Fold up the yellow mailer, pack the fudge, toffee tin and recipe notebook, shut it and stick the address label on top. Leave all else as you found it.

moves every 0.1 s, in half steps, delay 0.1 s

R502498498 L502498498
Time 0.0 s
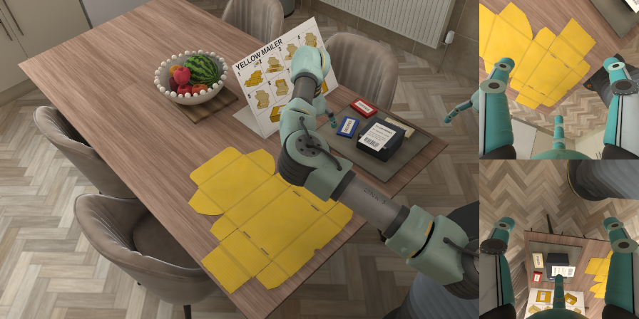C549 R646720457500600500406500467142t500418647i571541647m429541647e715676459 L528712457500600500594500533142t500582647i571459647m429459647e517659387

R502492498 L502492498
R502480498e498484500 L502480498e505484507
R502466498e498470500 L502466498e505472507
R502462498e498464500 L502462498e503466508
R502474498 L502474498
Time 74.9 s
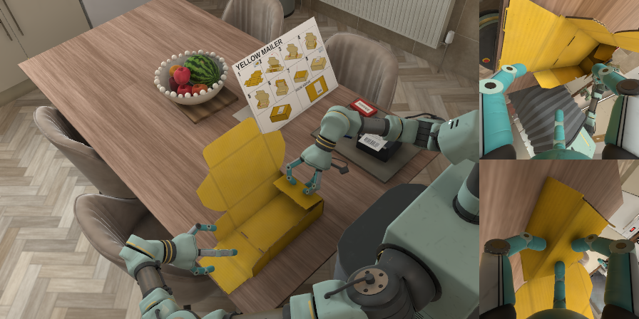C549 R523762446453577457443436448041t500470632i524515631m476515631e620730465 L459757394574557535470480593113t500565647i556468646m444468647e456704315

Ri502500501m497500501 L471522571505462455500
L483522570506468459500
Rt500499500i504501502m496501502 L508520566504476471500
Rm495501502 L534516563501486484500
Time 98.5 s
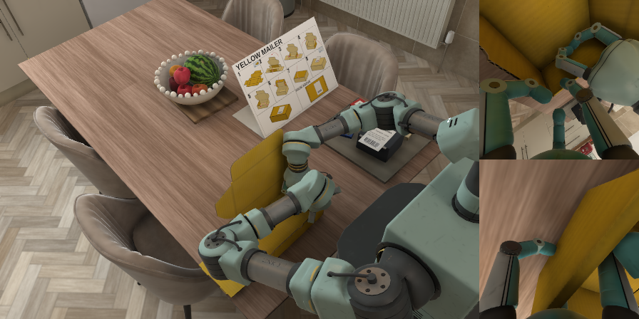C549 R523780448505599488426496433006t500487631i507508629m495507633e588708469 L533758433510587548430472566017t500510652i519491612m484490608e471710364

Rt500513492m516486482 L502484498t500493496i497500497
Lt500493497i498500498
hold
Lt500498499
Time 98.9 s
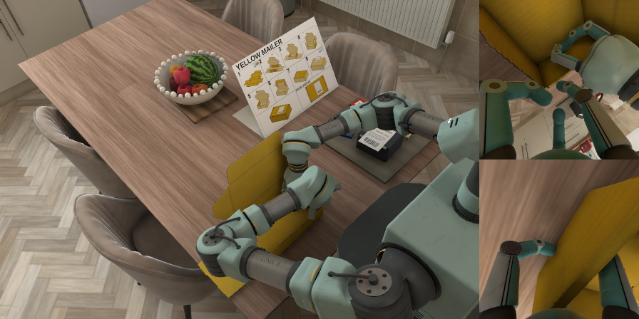C549 R523780448505599488426496433006t500487631i507509629m495507633e588708469 L533755433511587549430472566011t500502648i517490609m484490608e470708365

hold
hold
L500498498
hold
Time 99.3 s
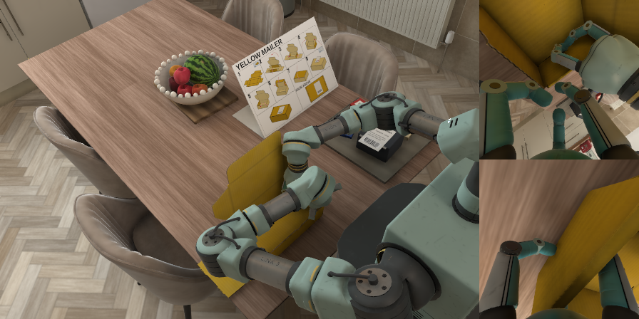C549 R523780448505599488426496433006t500487631i507509629m495507633e588708469 L533755433511587549430472566010t500500647i517490609m484490608e470708364

hold
hold
L509514505
L516530510
L518536509
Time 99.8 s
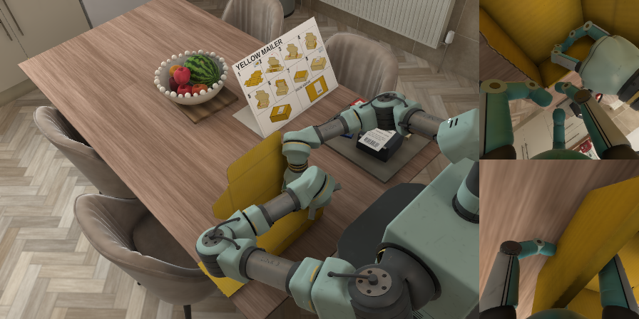C549 R523780448505599488426496433006t500487631i507509629m495507633e588708469 L533755433511587549430472566010t500500647i517490609m484490608e470708364

L511528504
L504524499
L501530494
L501536494
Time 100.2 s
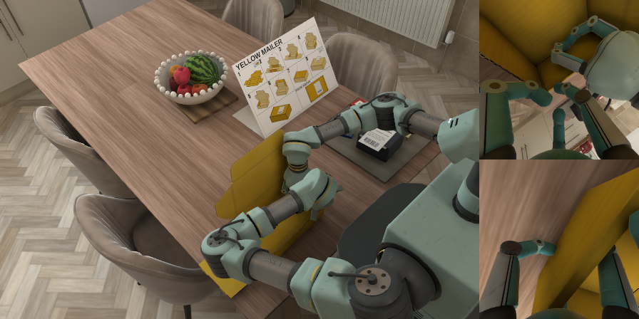C549 R523780448505599488426496433006t500487631i508508629m495507633e588708469 L535759435510586550430471565011t500498645i517490609m484490608e472712365

L501542492t500503502
hold
Lt500503503
L505538491t500504504
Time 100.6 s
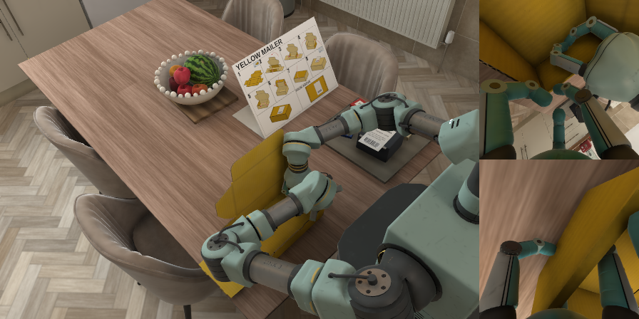C549 R523780448505599488426496433006t500487631i507508629m495507633e588708469 L535760435511585551430469565012t500497643i517490609m484490608e472713364

hold
Lt500505505
hold
Lt500506506
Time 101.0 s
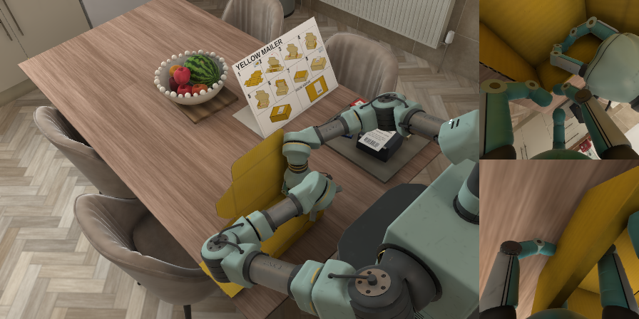C549 R523780448505599488426496433006t500487631i508508629m495507633e588708469 L534760435511585552430470565012t500497643i517490609m484490608e472713364

hold
L505538491t500507506
L505542491t500508506
L503548491t500509507e506514497
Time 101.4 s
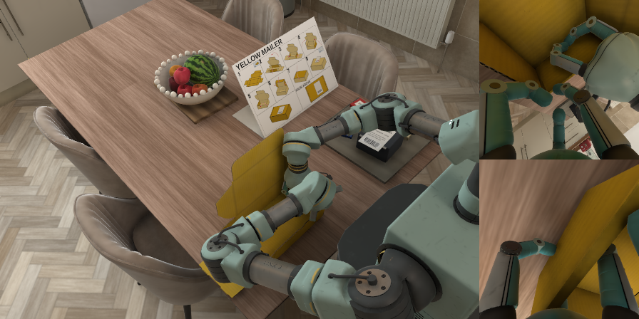C549 R523780448505599488426496433006t500487631i508508629m495507633e588708469 L535760435511585552430470565012t500497644i517490609m484490608e472713364

Lt500510507
hold
Lt500511507
Lt500511506
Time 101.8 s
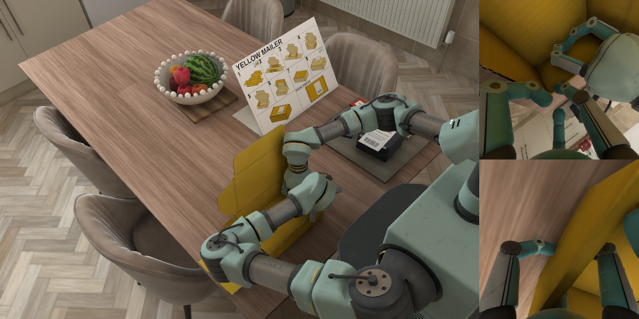C549 R523781448505599488426496433005t500487632i508508629m495507634e588708469 L534760435511585552430470565010t500498646i516491607m484490608e472712364

hold
hold
Lt500512506
Rt500508495i494494495m510491490 L503534493i502499502
Rt500501499i499499499m502498498 L501516492t500512506
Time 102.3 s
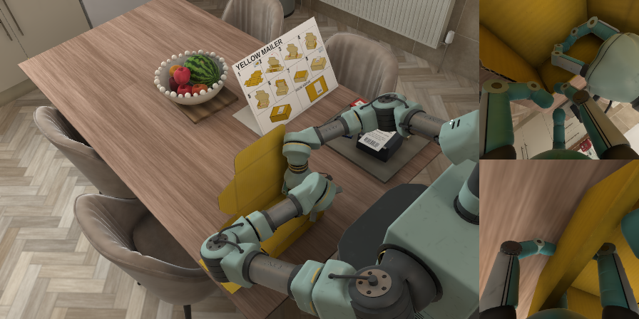C549 R523781448505599488426495433006t500487632i508508629m495507634e588708469 L535760435511585551430470565010t500498647i515491607m484490608e472712364

Rt500499500i501501500m499501500 L496494486t500512506i502498503
Rt500497500i502501500m498501500 L483472472t500512505
Rt500497500i503502500m497501499 L465450455t500510504i500499500
Rt500494500i506503501m492503499 L444436430t500499499i499501499
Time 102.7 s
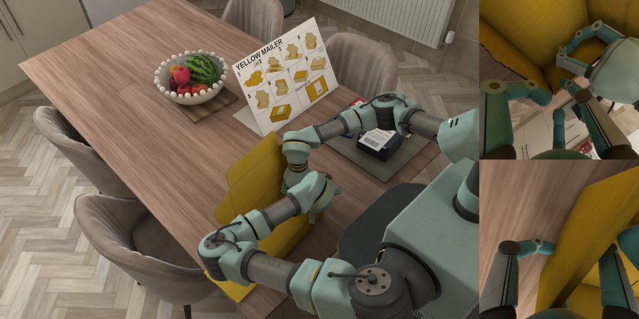C549 R523780448504599488426495433010t500484632i509509629m494509634e588708469 L533758432511587549430472566017t500510652i517490610m484490608e471711363

R502490498t500487500i512505502m482507498 L423438411t500491496
R502470498t500490500i510503502m484505498 L404444402t500490495e431446367
R502446498t500495500i508502502m490503499 L389450400t500492496
R502418498500498500500t500501500m497500500 L383452403
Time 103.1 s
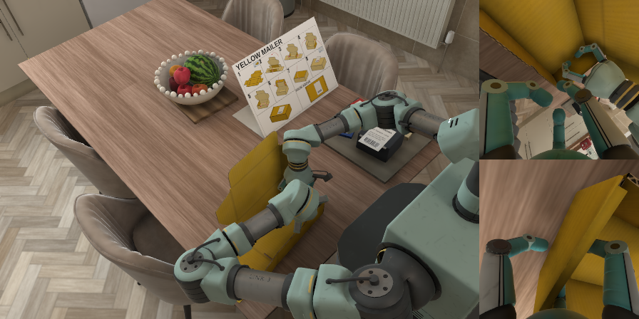C549 R523777448504599488426495433035t500473632i519513631m478514632e588707469 L519748417510587549430471566011t500503649i516491609m484490608e460703348

R502406498500494502500i502500501 L383452403
R501410494503480504500t500501500 L383452403t500499499
R500426490505468505500 L385452403
R498444488507460507500 L385452403
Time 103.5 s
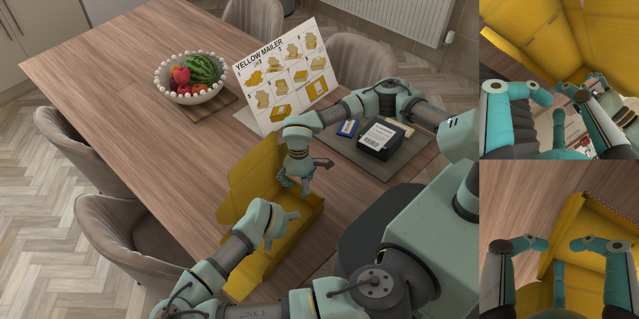C549 R523762447504599489430495428036t500474632i522513632m477513632e588698472 L498740400511587549430471566009t500500647i516491609m484490608e453693317

R498454488507454509500 L400456417
R498456486510444511500 L437470447
R497454482510434515500 L472486478
R497452482510430515500
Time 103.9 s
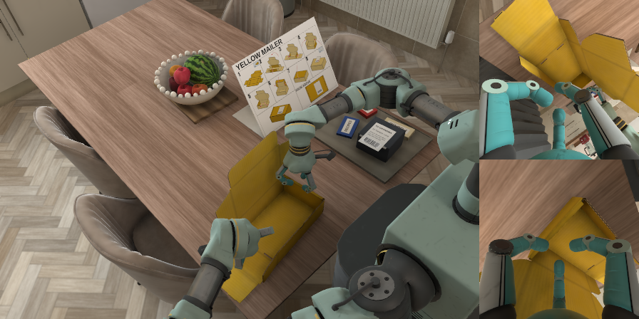C549 R522754445500600495455496411036t500474632i522513632m477513632e587690474 L483734387511586549430471566009t500500646i516491609m484490608e456685291

R499458484510438513500
R500472490507460507500 L504498499
hold
hold
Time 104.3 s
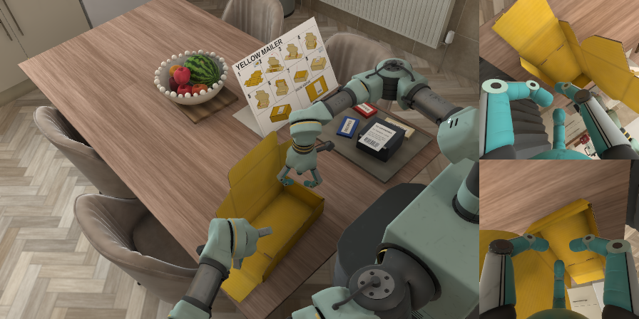C549 R521748443494600500486499401036t500474632i522513632m477513632e587683474 L482734387511587549430472566009t500500646i516491609m484490608e457684291

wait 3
R504498499
R506496499 L504498501
hold
hold
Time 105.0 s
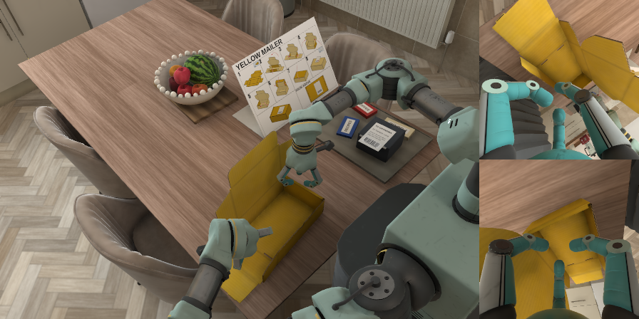C549 R521748442495600500487499401036t500474632i522513632m477513632e587683474 L482734387511587549430472566009t500500646i516491609m484490608e457685290

hold
hold
Rt500504504i499500504m501499504
Rt500523508i500501513m502498513
Rt500541506i495500520m506496520
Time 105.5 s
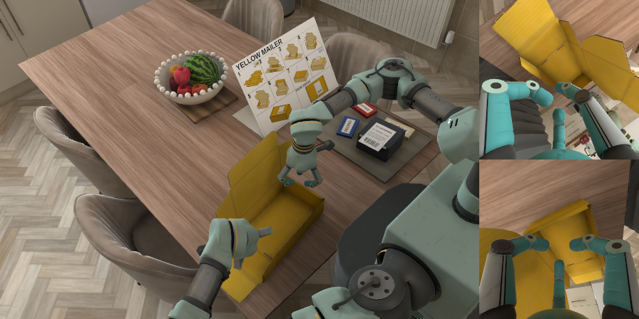C549 R521747443495600500487499401034t500476635i522513635m477513635e587683475 L482734387511587549430472566009t500500646i516491609m484490608e457685291

Rt500551495i491499517m503497518
Rt500539489i490498510m508495510
Rt500520491
Rt500505496i495498500m505497500
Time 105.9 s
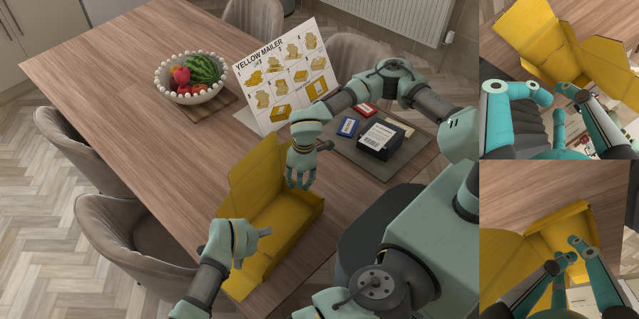C549 R521747443495600500487499401033t500529634i517514655m480511656e587683475 L482734387511587549430472566009t500500646i516491609m484490608e457685291

Rt500497502i496497497m503498497
Rt500490506i494494488m507497488
Rt500479512i496494470m506497470
Rt500476512i505499462m498502462
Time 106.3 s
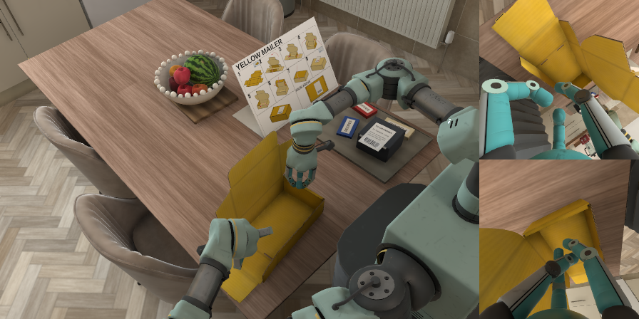C549 R521747443495600500487499401015t500525636i508508648m490505649e587683475 L482734387511587549430472566009t500500646i516491609m484490608e457685291

Rt500478509i509503468m492505468
Rt500481509
Rt500489504i502503491
Rt500496501i503502497m498502497
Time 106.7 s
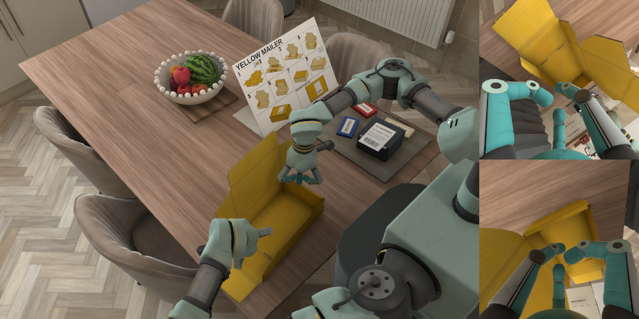C549 R521747442495600500487499401008t500503646i514508612m485508612e587683475 L482734387511587549430472566009t500500646i516491609m484490608e457685291

Rt500498501i502501497m499501496
Lt500509504i502499508m498499508
Lt500532508i513492527m487492527
Lt500555507i536479538m464479538
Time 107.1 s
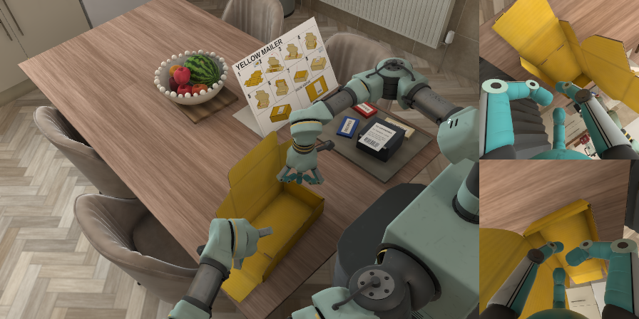C549 R521747443495600500487499401009t500500647i517510609m484509608e587683475 L482734387511587549430472566014t500505649i517490613m483490613e457685291

Lt500568497i550471529m450471529
Lt500550494i539478513m461478513
Lt500530492
Li508495498m491495498
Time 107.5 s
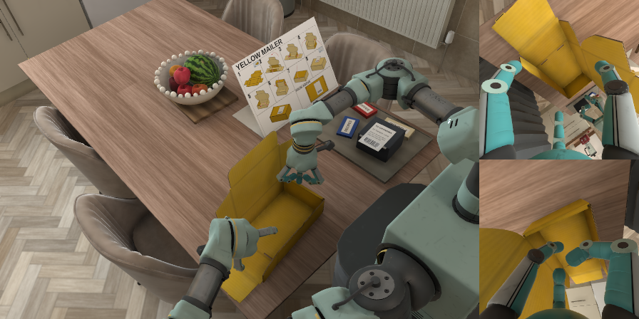C549 R521747443495600500487499401009t500500647i517510608m484509608e587683475 L482734387511587549430472566134t500575650i565462648m435462648e457685291

hold
R504498499500498502500 Lt500498499i500500499m500500499
R495506497501488504500 L496502503499500496500t500488500i491505500m509506500e499496504
R486518490501476506500 L489508506499498492500t500486500i491506500m510506500
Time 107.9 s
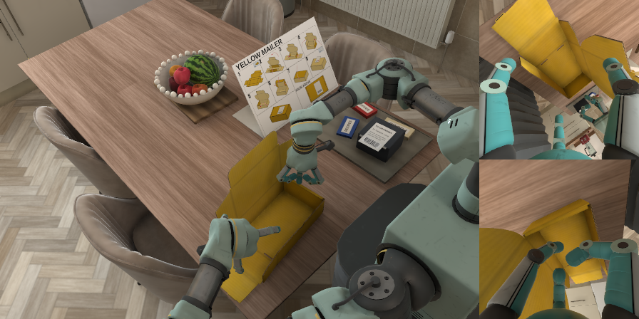C549 R521748442494600500488499401009t500500647i517510608m484509608e587683475 L482734387511587549430472566142t500580647i569460647m431460647e457685291

R477528485503466506500 L481514507498498488500t500489499i491505499m509505499
R475532484503460506500 L479516507498498486500t500493499i492505499m509505499
R475540484505460507500 L479516507498498486500t500496500i491505500m510505500
R475548484505460507500 L479516507498496486500t500496500i490506500m511506500
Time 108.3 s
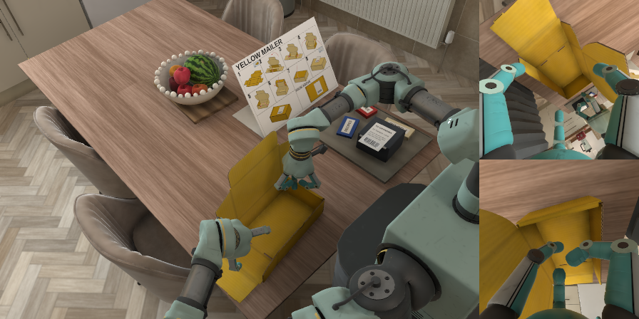C549 R517753440491600500508500400009t500500647i517510608m484509608e585685473 L479737388517586548428478565114t500565646i556468647m444468646e457685291

R480568487503468508500 L481516507496496486500t500495500i490506500m511506500
R486590490503478504500 L481516507496498486500t500493500i490506500m510506500
R495602495500488502500 L481518509496498486500t500492500i490506500m510506499
R499598496 L479518509498498486500t500491500i490506496m510506495
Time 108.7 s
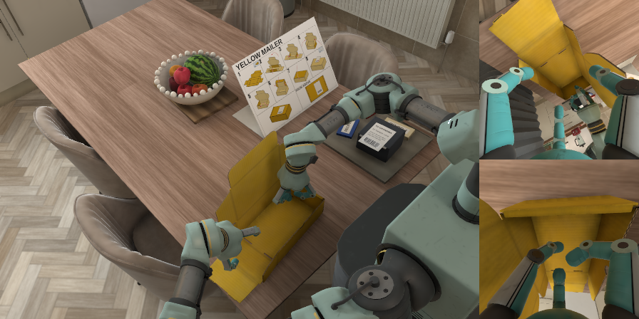C549 R513766438488599500526503403009t500500647i517510608m484509608e582692471 L475740389523586546425485564091t500559646i545474647m457475647e456686292

R502578500500498502500 L479516507498496486500t500491500i490506492m510506491
R504554499 L479516507498496486500t500491500i489506488m511506487
R504538499 L481516507498498486500t500489497i495502494m504503494
R506530499 L481516507498498486500t500488492i496502494m504502494
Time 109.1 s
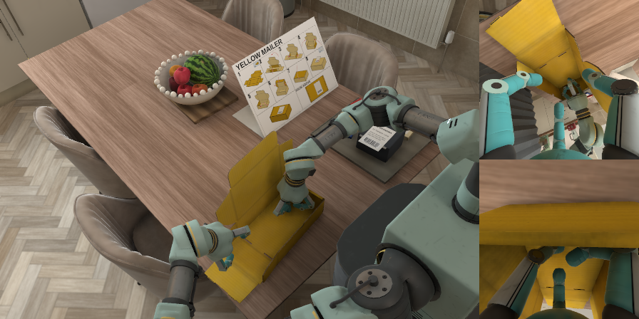C549 R513778438487599500527503404011t500502645i517510608m484509608e582702468 L471743391530584546423493563062t500548646i531482637m470483636e456688293

R505532495t500497502 L479518507496498486500t500488489i498501496m501501498
Rt500495503 L477518508496496486500t500490491i499501499m502501499
L477520510496496486500t500491498i492505496m508504496
Rt500493505 L477518510498496486500t500501501i499501499m500500499
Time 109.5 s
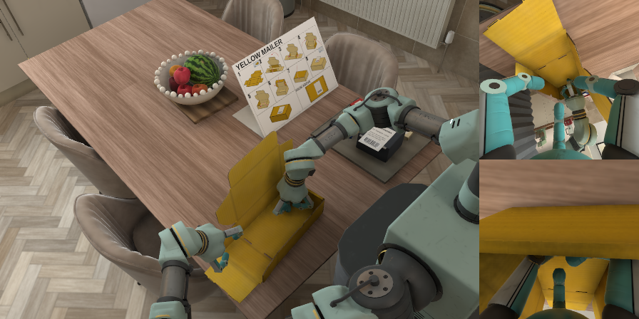C549 R512779439486599500527504404013t500506641i517510608m484509608e582703468 L467747392536582544422501562049t500533635i528483634m472484633e456690296

Rt500492506 L477516508498498486500t500501497i500500499m499499500
Rt500491507 L477516508498498484500t500502497
Rt500490508 L473526510495496483500m498499501
Rt500489508 L466538515494496477500t500500499
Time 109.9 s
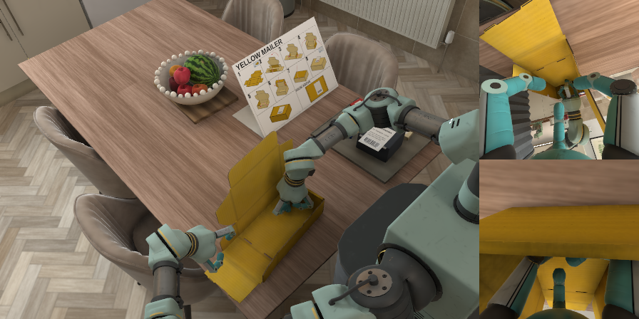C549 R512779439487599500527504404013t500506641i517510608m484509608e582703468 L463750394543579544421509561048t500533634i527484632m473484632e455693299

Rt500488509 L467556519494496477500t500499499
Rt500487509 L476570526495496479500
Rt500486510 L489564522496496486500
Rt500485510 L498542514
